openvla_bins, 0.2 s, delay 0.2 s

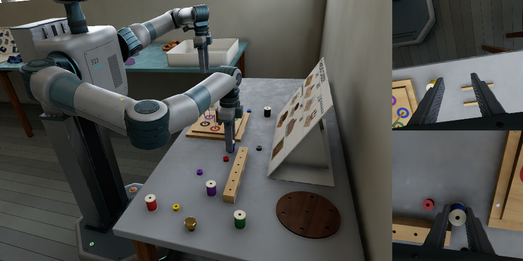R 126 55 996, 9 86 50, 32 -50 80, 29. L 44 -309 1366, 10 86 50, 33 -50 80, 52. Base. Camera 583, -10 -86 -50

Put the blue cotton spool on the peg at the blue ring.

124 98 118 128 128 128 48 128 128 128 128 128 128 103 128 128 128
